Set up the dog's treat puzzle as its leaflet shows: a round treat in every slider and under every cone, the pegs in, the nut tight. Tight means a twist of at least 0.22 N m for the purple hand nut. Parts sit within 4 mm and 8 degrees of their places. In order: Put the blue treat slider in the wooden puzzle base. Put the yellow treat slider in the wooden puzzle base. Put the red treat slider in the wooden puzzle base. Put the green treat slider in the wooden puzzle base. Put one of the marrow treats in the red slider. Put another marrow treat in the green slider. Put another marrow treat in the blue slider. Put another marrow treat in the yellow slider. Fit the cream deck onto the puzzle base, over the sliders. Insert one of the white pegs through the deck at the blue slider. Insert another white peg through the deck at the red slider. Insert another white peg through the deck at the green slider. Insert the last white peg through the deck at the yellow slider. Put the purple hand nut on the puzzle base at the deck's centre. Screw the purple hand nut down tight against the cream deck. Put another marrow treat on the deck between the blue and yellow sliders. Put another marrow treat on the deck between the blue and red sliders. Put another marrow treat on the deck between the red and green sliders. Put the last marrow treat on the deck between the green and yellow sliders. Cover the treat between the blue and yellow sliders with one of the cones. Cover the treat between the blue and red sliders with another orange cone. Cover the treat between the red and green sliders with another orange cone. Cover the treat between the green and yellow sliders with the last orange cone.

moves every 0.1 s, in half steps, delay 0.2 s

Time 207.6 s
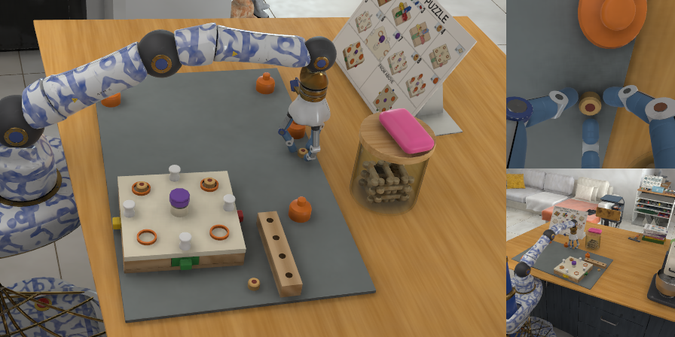C540 R554781605501600499599498483030t500478647i519511647m479512647e472720597

Rt500505500i495497500m504498500
Rt500501500i498499499m501500500
Rt500503498i494497497m505497498
Rt500507496i490495494m509495495
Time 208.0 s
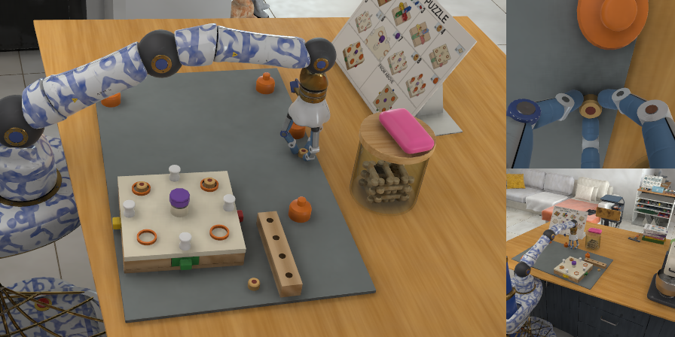C540 R554782605501600499599498483020t500483647i515508648m483510647e472720597

Rt500509496i488493494m512493494
Rm511494494
R500496498t500507497i490494495m509495495
R500482498t500505498i492496496m507496497
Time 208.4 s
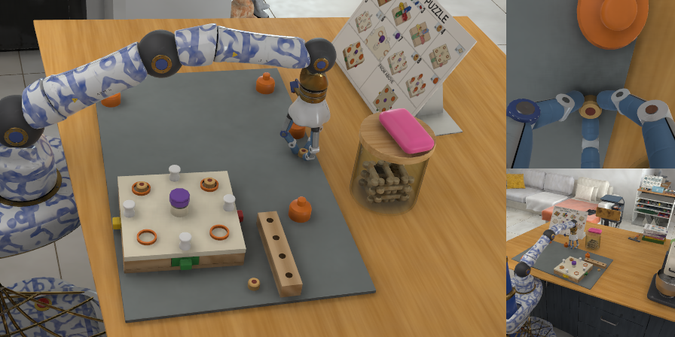C540 R554782605501600499599498483018t500484646i513508646m484509646e472720597

R496462496t500504498i494497497m506497498
R489438483i495497497m505497498
R480420466t500503499m505497498
R468424445i496497498m504498498
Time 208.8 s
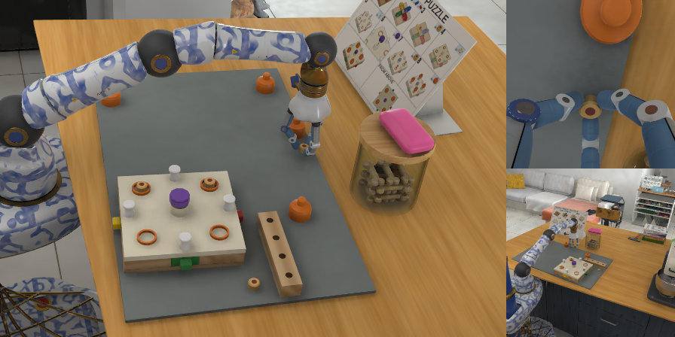C540 R553776605502600499599498483018t500484646i514508647m484509646e472720597

R456438424t500503499i496498498
R449454412
R445470404t500503499m503498499
R443484401500500500500
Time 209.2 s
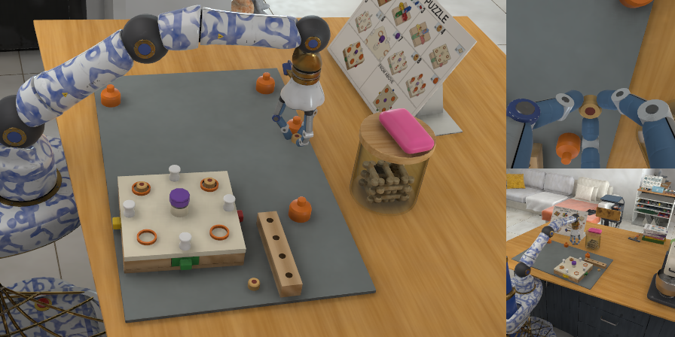C540 R546762591502600499599498483019t500483647i514508647m483509646e465709592

R443492401i496498499
R443496401i497498499
R443498401
R443500401
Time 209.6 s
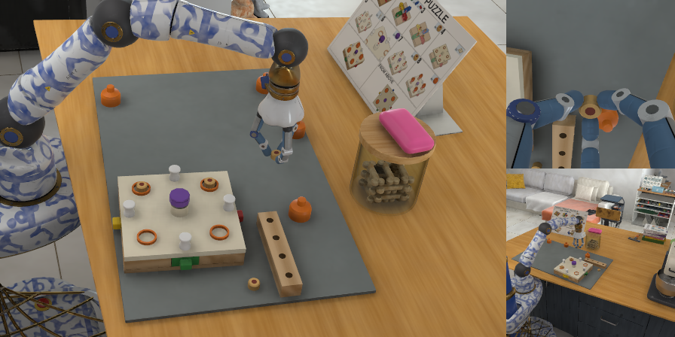C540 R533759570503600499599497483019t500483647i514508647m483509647e453696583

R443500401
R443498401
R445500402
R447508406498500500500
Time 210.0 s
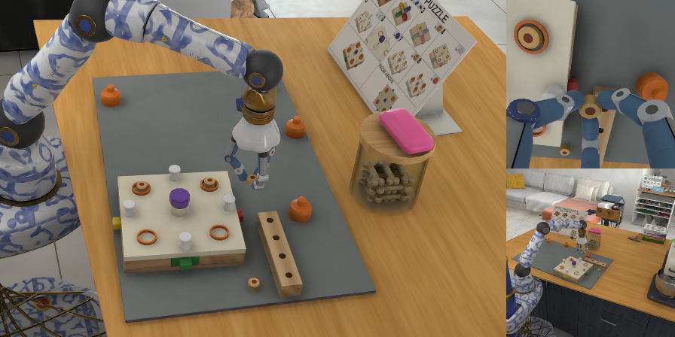C540 R521759549502600499599498483019t500483647i514508647m483509647e444690577

R450516414
R461532433
R477544458
R489540481
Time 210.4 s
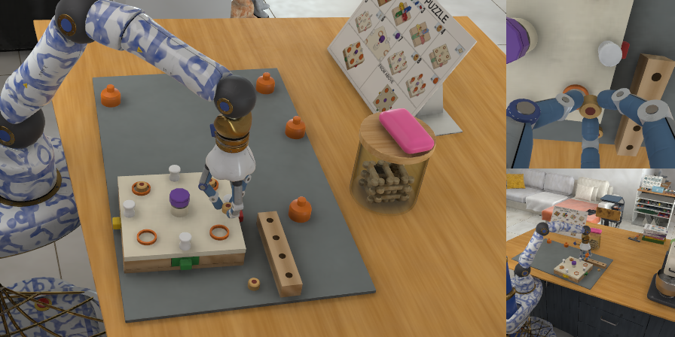C540 R510761530503600499599497483019t500483647i514508647m483509647e438688571

R496528494
R500514500
hold
hold
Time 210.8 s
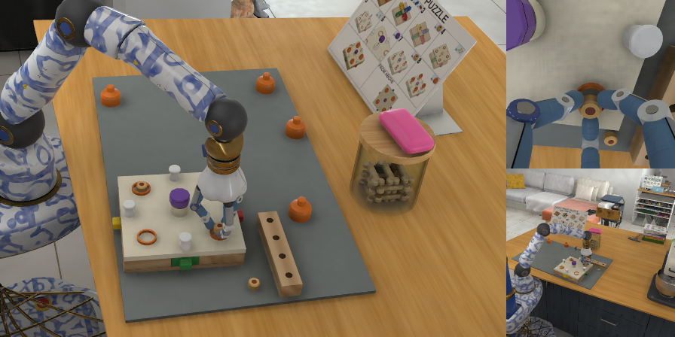C540 R507769526502600499599498483019t500483647i514508647m483509647e439688569

hold
R500500500500502502500t500501499i498499499m502499499
R500502502t500501500i499500500m501500500
Rt500499500i501501500m499501500
Rt500498500i502501500m498501500
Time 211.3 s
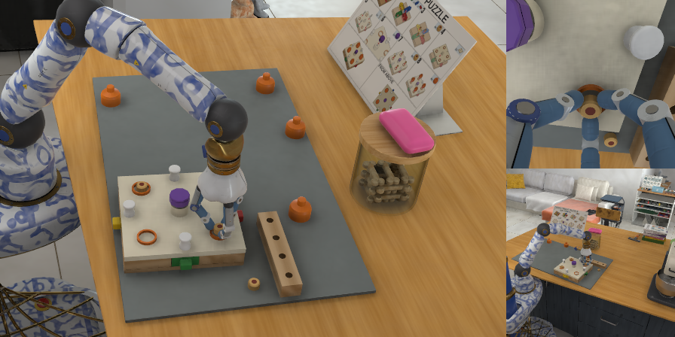C540 R507769526502600498599498483020t500483647i514508647m483510647e439688569

Rt500497500i503501500m498501500
R500498500t500497500i503502500m498501500
R500490500t500492500i510506500m493504500
R502482496t500489500i512507500m490506500
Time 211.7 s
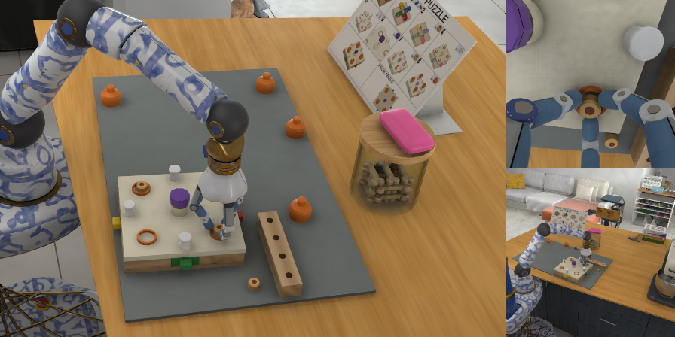C540 R507769526501600498598498483023t500481647i515509647m481511647e439689569

R516476479500496502500i509505500m493504500
R531474460500490502500m497502500
R549486440500484500500
R558502426500478500500
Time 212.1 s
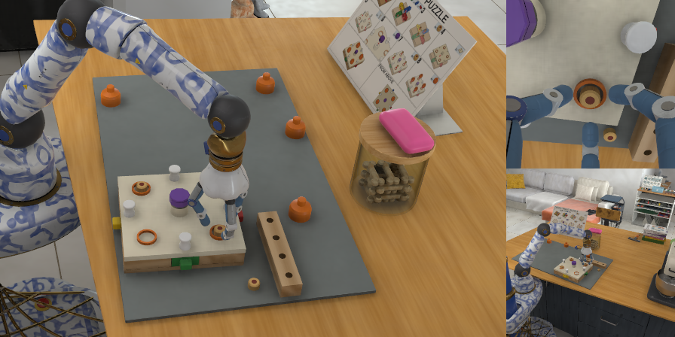C540 R509766524501600498599499484045t500470647i526515647m473515647e440689568

R560522424500478500500
R553538432500480498500
R538546451500484498500
R522550470500488498500
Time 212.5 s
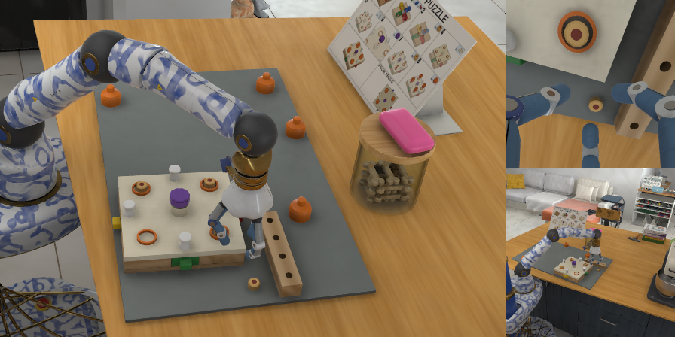C540 R520766510500600499600500498047t500469647i527516647m473516647e453702557

R511540487498492498500
R504526494
R502512498
R500504500500500500500
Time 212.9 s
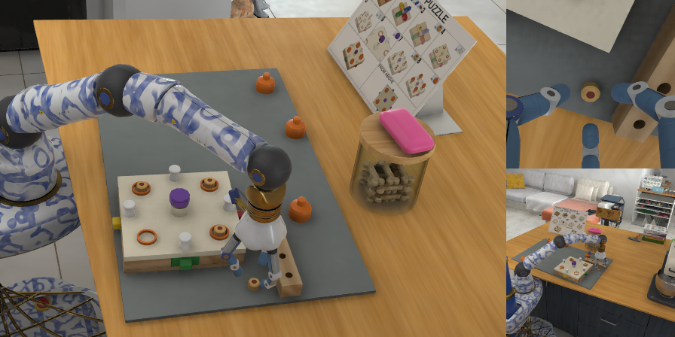C540 R525775503500600499600500507047t500469647i527516647m473516647e459712551

hold
hold
R500506500t500504500i497498500m503498500
R500514500t500506500i495497500m505497500
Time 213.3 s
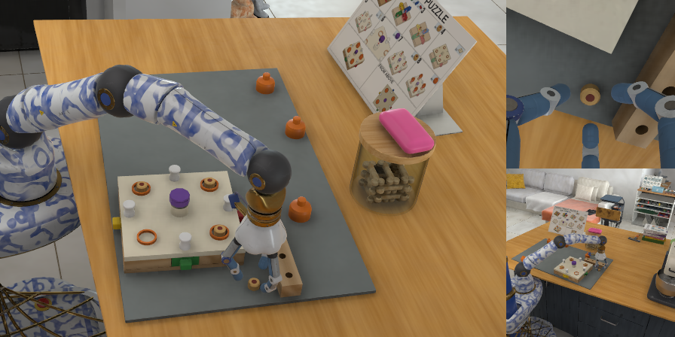C540 R526777503500600499600500507047t500469647i527516647m473516647e459712551

R500518500t500506500m505497500
R498520500t500506500i495497500m505497500
R500516500500498500500t500506500i495497500m505497500
R500508500t500506500i495497500m505497500
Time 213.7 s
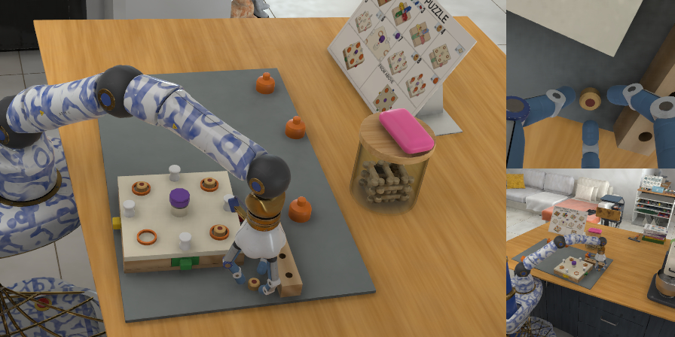C540 R525780503500600499600500507036t500475647i523513647m477513647e459713551

R500504500t500506500i495497500m505497500
Rt500506500i495497500m505497500
Rt500506500i495497500m505497500
Rt500501499i499499499m503498499
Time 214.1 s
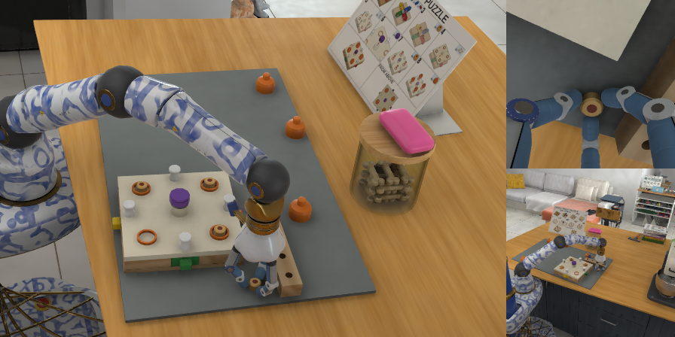C540 R526782503500600499600500508023t500482647i517510647m483510647e459713551

Rt500504498i495497497m505497497
Rt500507496i491494495m509495495
Rt500510496i488493494m512494494
Rm511494494
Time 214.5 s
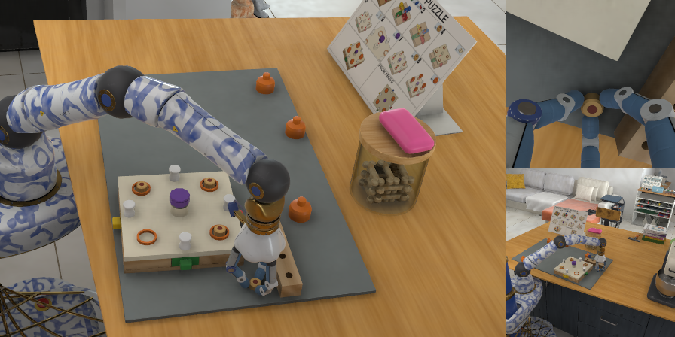C540 R526782503500600499600500508019t500484647i516509647m485509647e459713551

R500496500t500508496i490494495m510495495
R498482502t500506497i492495496m508495496
R494462502t500505498i493496497m506496497
R481438507t500504498i494496497m505497497
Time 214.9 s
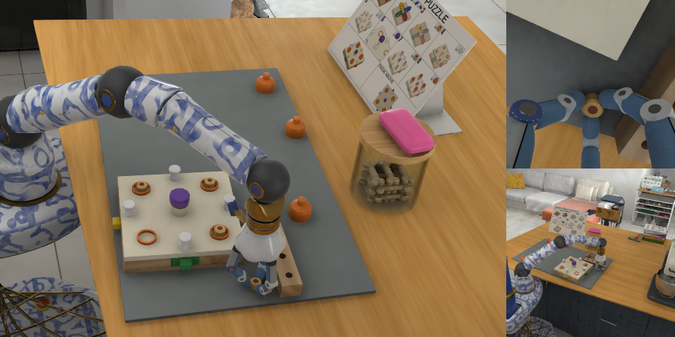C540 R526781503500600499600500508018t500485646i516509647m485509646e459713551

R463422511i495497498m505497498
R436426519t500504498m505498498
R414440524502500502500m504498498
R402458529t500503499i496497498
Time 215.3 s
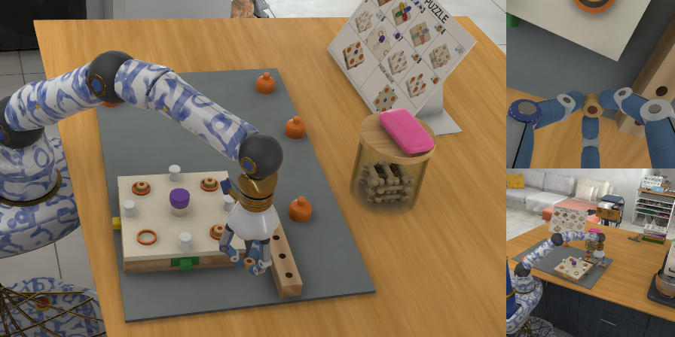C540 R520768505501600498600499508019t500484647i516509647m485509647e455707553

R395474532
R391488534502500502500
R391496532m504498499
R393502530504500504500
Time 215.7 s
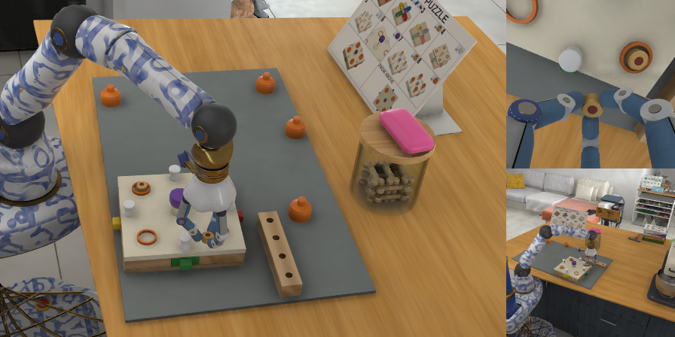C540 R499760511501600499600499508019t500484647i516509647m485509646e438690562

R402510529
R424528522
R451540516
R477538506
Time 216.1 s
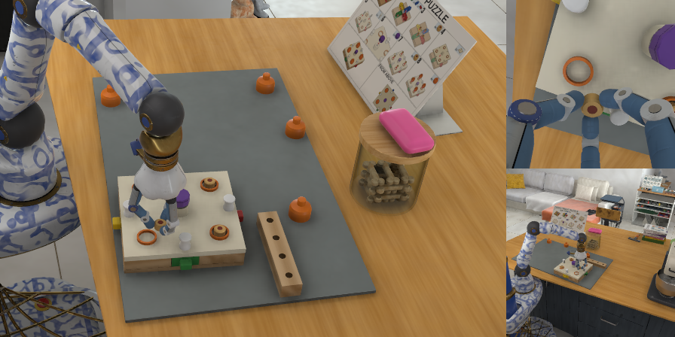C540 R477762518500600500600500508019t500484647i516509647m484509647e421681570

R492528501
R498516500
hold
hold
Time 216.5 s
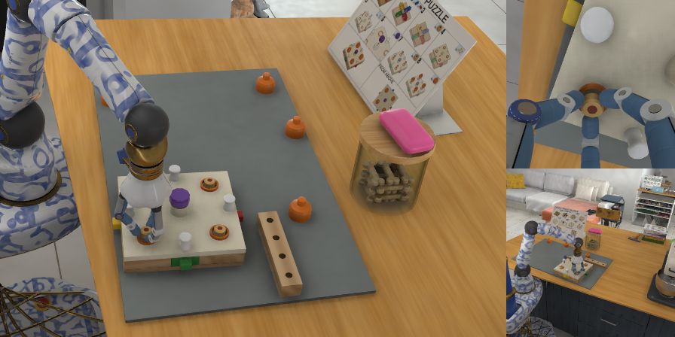C540 R472769519499600501600501508019t500484647i516509647m484509647e417680572

hold
Rt500502499i498499499m502499499
R500500502500500498500t500499500i499500500m501500500
Ri501500500m499501500
R500500500t500498500i501501500m498501500
Rt500498500i502501500m498501500
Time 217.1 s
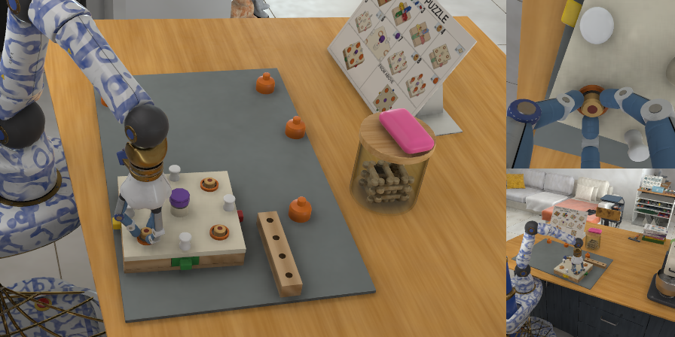C540 R472769519500600501600500508021t500483647i517510647m484509647e417680572

R500498500t500497500i503502500m497502500
R498488502t500491500i507504500m492505500
R498476506t500490500i507504500m492505500
R492464525
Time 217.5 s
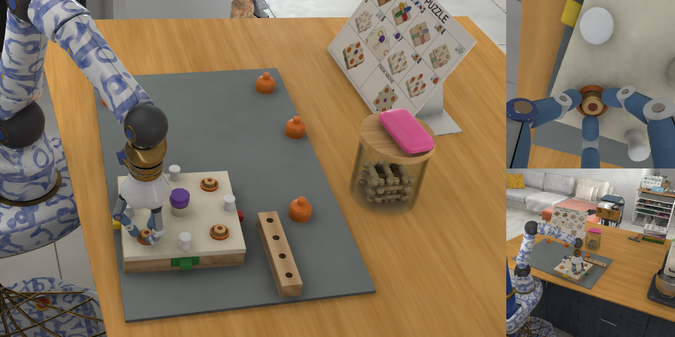C540 R472769519500600501600500508027t500480647i519511647m482511647e417680572

R486460553
R478472581
R472488598500500500500
R470498604
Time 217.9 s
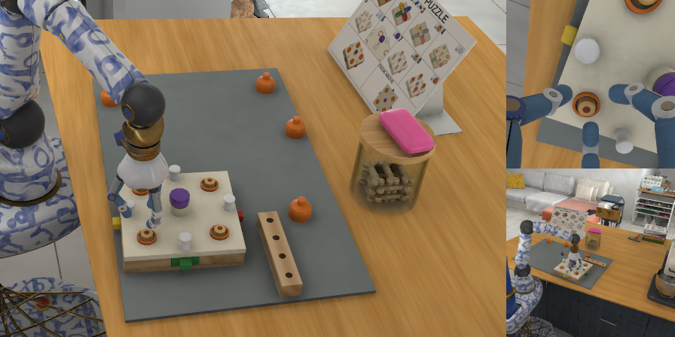C540 R470762527500600501600500508043t500471647i525514647m474515647e412678576

R470500606
R472500606m501500499
R472500606502498502500
R470500606
